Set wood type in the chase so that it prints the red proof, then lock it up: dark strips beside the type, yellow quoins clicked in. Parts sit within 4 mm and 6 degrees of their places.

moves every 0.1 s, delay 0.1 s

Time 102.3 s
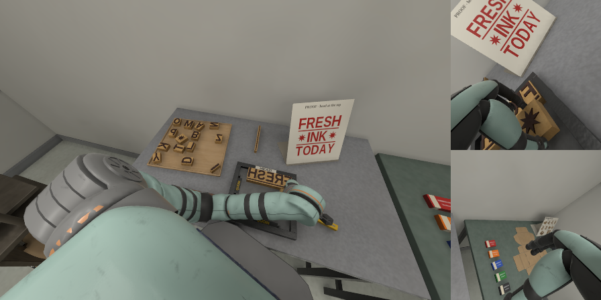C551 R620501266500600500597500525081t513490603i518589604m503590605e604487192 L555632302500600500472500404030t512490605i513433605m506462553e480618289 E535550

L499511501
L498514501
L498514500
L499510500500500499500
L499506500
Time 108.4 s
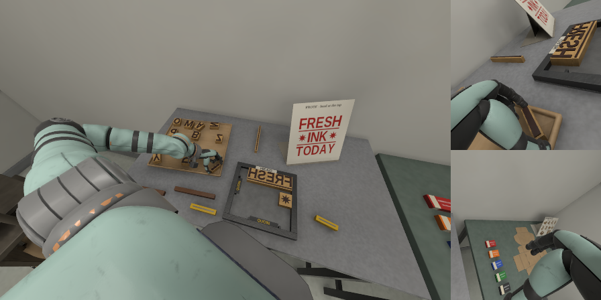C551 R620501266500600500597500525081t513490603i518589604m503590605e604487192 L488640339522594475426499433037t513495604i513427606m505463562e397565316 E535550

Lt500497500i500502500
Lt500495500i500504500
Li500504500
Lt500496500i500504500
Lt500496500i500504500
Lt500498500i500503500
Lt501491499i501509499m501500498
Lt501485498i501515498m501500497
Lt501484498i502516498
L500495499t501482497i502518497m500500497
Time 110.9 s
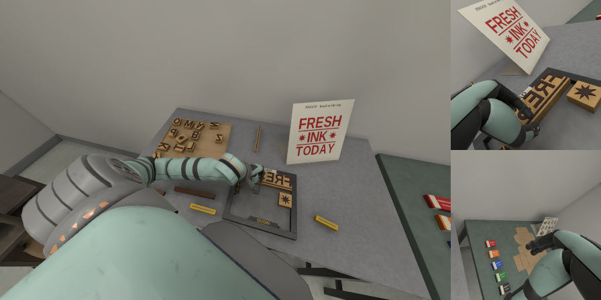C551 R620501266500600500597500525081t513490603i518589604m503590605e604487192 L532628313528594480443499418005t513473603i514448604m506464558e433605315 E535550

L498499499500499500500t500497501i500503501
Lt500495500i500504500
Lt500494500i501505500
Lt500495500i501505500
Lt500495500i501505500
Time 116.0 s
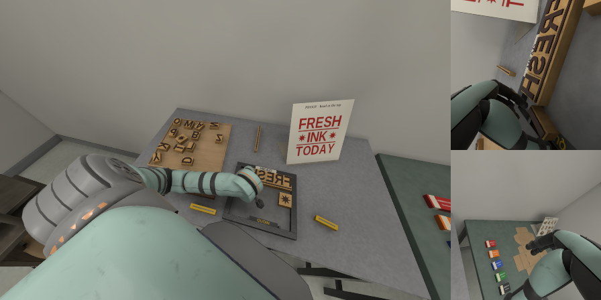C551 R620501266500600500597500525081t513490603i518589604m503590605e604487192 L516638323470594517450500413037t513495605i513427606m506463563e445613310 E535550

L499502499
hold
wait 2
Lt500497500i500504500
hold
Li500504500
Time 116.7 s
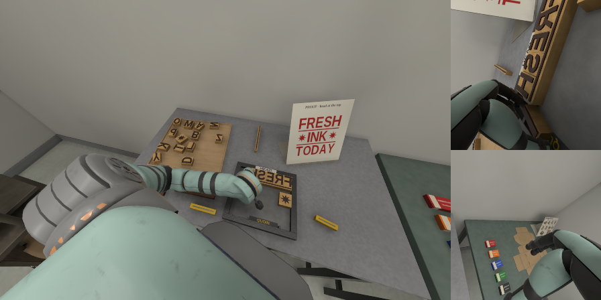C551 R620501266500600500597500525081t513490603i518589604m503590605e604487192 L515640323470594517450500414037t513495605i513427606m506463563e445612311 E535550

Lt500497500i500504500
Li500504500
Lt500501500i500501500
Lt500494499i500506499m500500499
Lt500487499i501512498m500500497
Lt500483498i501515497
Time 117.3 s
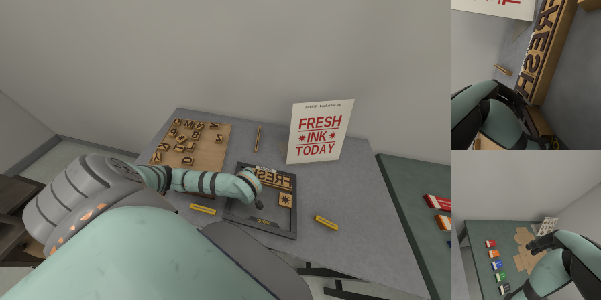C551 R620501266500600500597500525081t513490603i518589604m503590605e604487192 L515640323470594517450500414032t513492605i513433605m506463563e445612311 E535550

Lm500500497
Lt501482497i502517497m500500497e502494509
L500498499t501482498e505482526
Lm500500497e509472537
Le512467539
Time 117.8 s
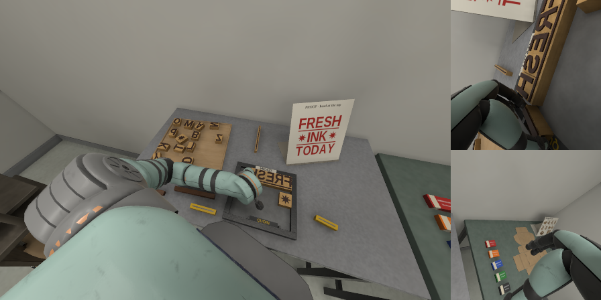C551 R620501266500600500597500525081t513490603i518589604m503590605e604487192 L516640323470594518450500414030t513491604i513434605m506463558e446608316 E535550

Le515463537
Li501517497m500500498e520459535
Le524456532
L500499499e528455528
Lm500499498e531454523
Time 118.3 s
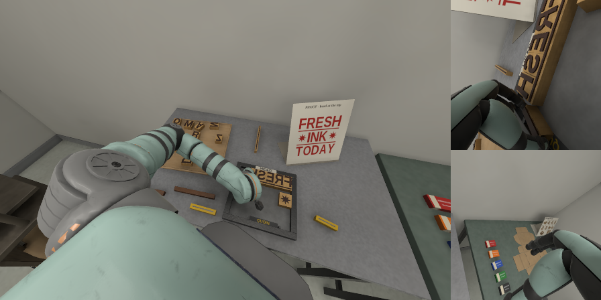C551 R620501266500600500597500525081t513490603i518589604m503590605e604487192 L516640323471594518450501414030t513491605i513434605m506463555e455588335 E535550

Le534453518
Le537453512
L499498499e539454506
L499497499e537458501
L499494499e523472499
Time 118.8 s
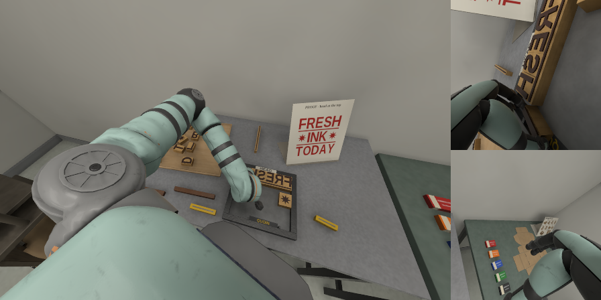C551 R620501266500600500597500525081t513490603i518589604m503590605e604487192 L515640323471594518450501414030t512491605i513434605m506462553e474563344 E535550

L500490499
L499483499
L500478499
L506478495500498500500t502482497
L515482491500496501500
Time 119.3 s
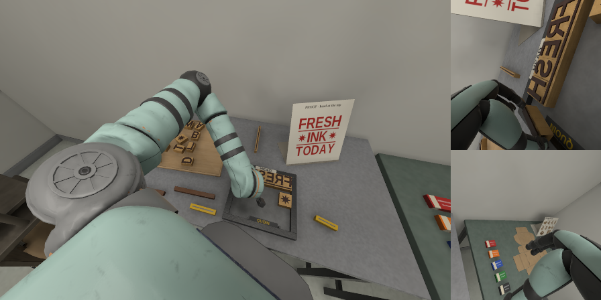C551 R620501266500600500597500525081t513490603i518589604m503590605e604487192 L516634323471594517450500413030t512491605i513434605m506462553e479551344 E535550

L526488484500494501500
L535494479500493500500
L540499477500492500500
L540503476500491500500
L537504477500491499500
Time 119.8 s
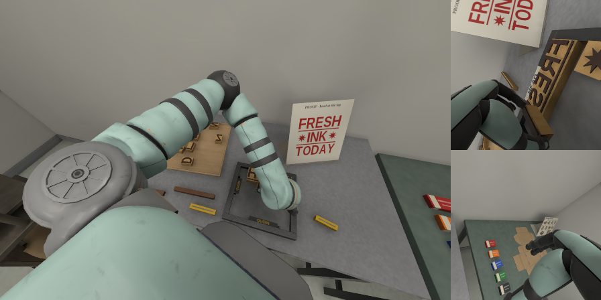C551 R620501266500600500597500525081t513490603i518589604m503590605e604487192 L531629314468594514461500408030t513491604i513434605m506462553e498548336 E535550

L533505479500493499500e529511475
L523504486500495499500e518510483
L513502492500497499500e510506490
L505500496e504504495
hold
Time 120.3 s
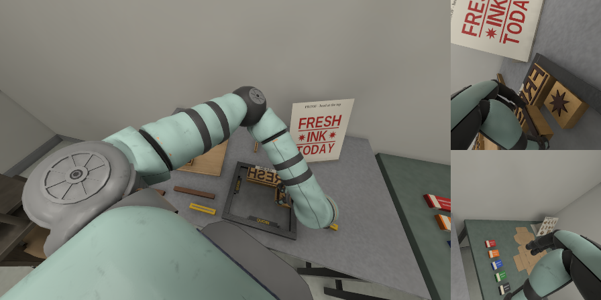C551 R620501266500600500597500525081t513490603i518589604m503590605e603487192 L547632304466594510472500404030t513491604i513434605m506462553e512551325 E535550

hold
hold
L498505501
L497511501
L497514500
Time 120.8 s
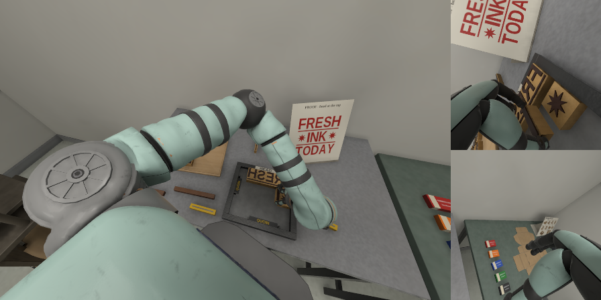C551 R620502266500600500597500525081t513490603i518589604m503590605e604487192 L547634305467594510472500404030t513491604i513434605m506462553e512553324 E535550

L498514500
L499511500
L499506500
L501502499
L503500498
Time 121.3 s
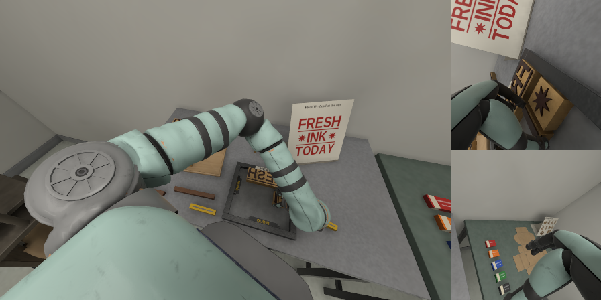C551 R620502266500600500597500525081t513490603i518589604m503590605e604487192 L547640305467594510472500404030t513491604i513434605m506462553e512559323 E535550

hold
hold
hold
Lt501487499i501513498
Lt500496500i500504500
Lt500501500i500499500
